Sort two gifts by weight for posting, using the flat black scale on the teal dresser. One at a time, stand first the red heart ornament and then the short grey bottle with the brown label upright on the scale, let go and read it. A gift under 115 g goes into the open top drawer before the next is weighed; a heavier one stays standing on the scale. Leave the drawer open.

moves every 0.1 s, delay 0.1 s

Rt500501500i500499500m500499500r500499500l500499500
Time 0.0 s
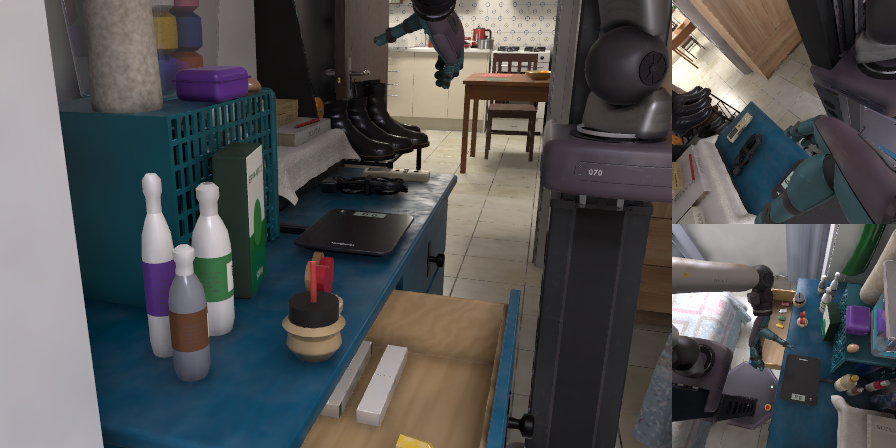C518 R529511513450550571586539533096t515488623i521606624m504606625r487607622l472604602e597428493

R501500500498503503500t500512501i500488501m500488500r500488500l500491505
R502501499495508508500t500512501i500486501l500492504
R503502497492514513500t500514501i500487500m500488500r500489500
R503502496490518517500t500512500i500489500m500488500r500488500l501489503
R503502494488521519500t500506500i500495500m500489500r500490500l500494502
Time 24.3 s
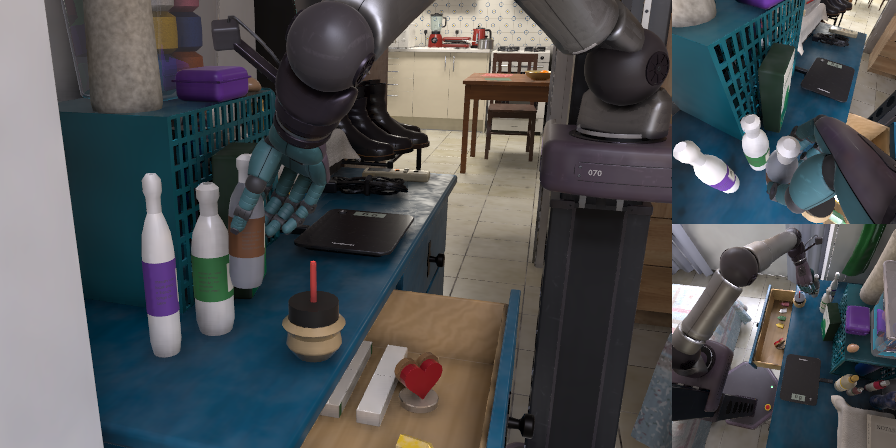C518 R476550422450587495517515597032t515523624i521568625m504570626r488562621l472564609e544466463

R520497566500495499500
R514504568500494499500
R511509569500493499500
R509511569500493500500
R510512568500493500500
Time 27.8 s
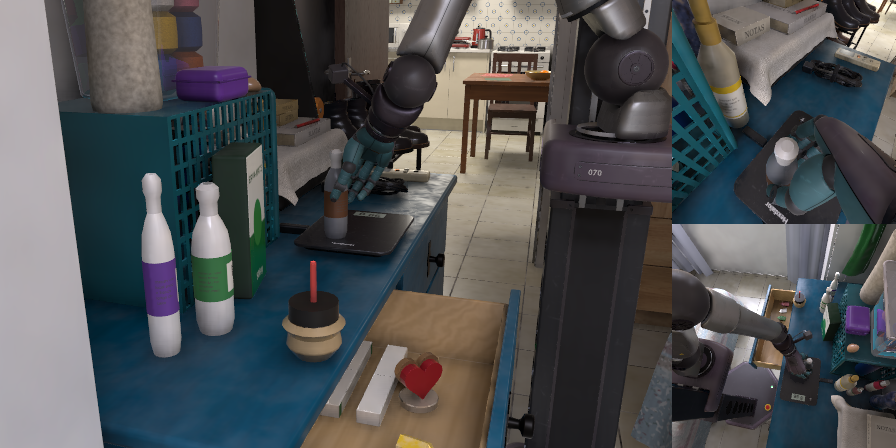C518 R499567510453587487501515599043t514517624i521574626m504576626r488569621l472571609e562441503

Rt501490500i500512500m500510500l500516500
Rm500505500r500509500l501507500
Rt500501500i500501500m500501500l501502500
Rt500501500r500502500
hold
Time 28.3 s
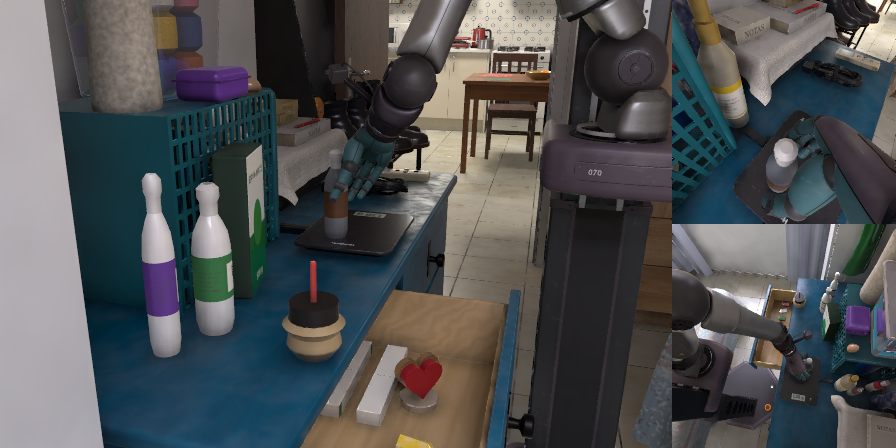C518 R499567510453587487501515599063t515508624i521586625m504586625r487585622l472587609e562441503

hold
R511495499t500489500i500511500m500511500r500512500l501508497
R521488498t500480499i500519499m500521500r500520500l501513495
R533475497l500513495
R539463497i500508499r500509500l499509496
R534449497i500503499r500503500
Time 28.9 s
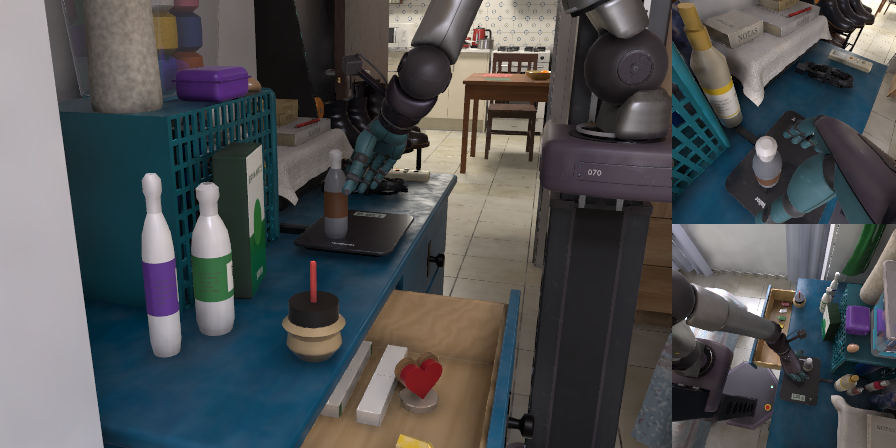C518 R507561510452587487501515599096t515489623i521605624m504606626r487606622l472602604e572435502

R526440498
R514437498l500501499
R507440499
R502448499
R500458499
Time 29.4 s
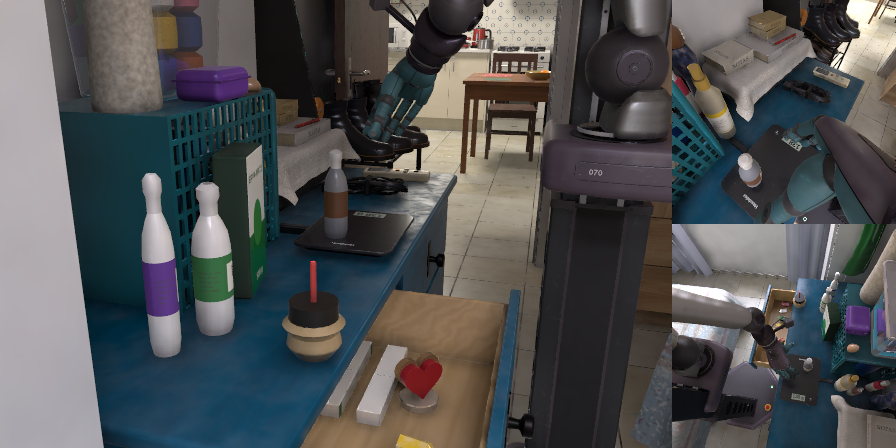C518 R514539509452587487501515599096t515488623i521602625m504606625r487607622l472604602e598428499

R500473500
hold
hold
hold
hold
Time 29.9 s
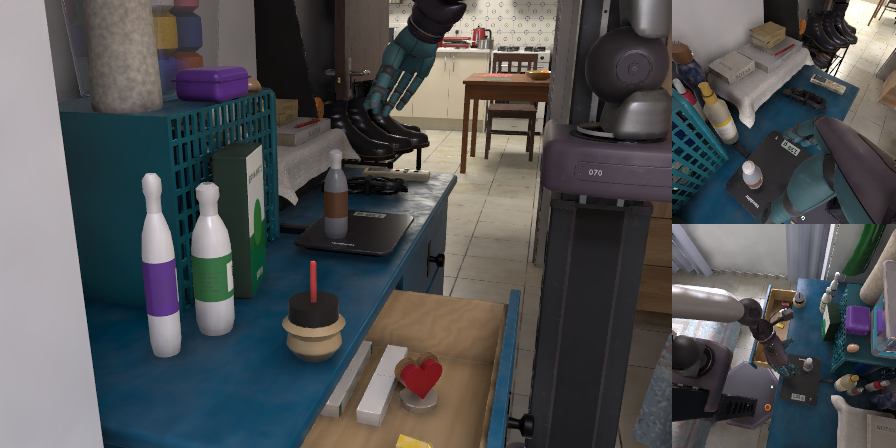C518 R514530509453587487501515599096t515488623i521602626m504606625r487607622l472604602e609427497

hold
hold
hold
R499500500
hold
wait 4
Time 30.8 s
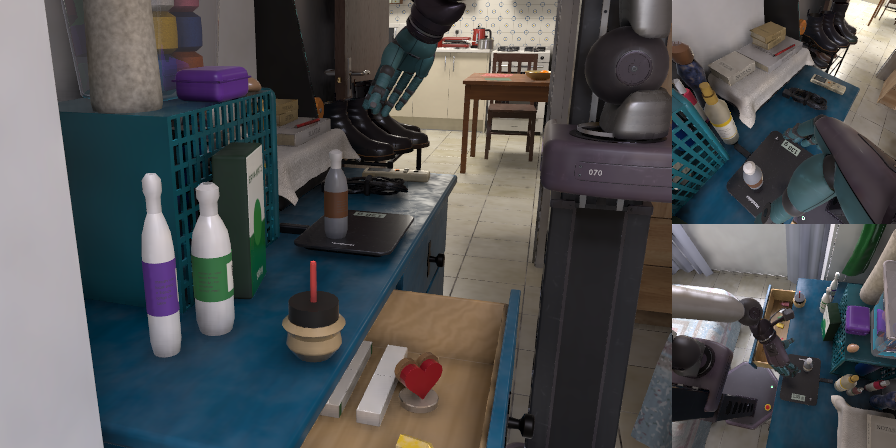C518 R514530509453587487501515599096t515488623i521602626m504606625r487607622l472604602e609427497

hold
hold
hold
hold
hold
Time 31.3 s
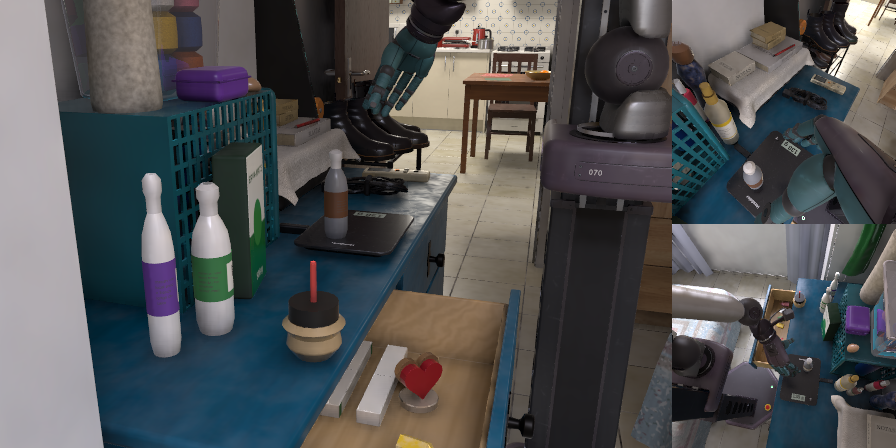C518 R514530509453587487501515599096t515488623i521602626m504606625r487607622l472604602e609427497

done
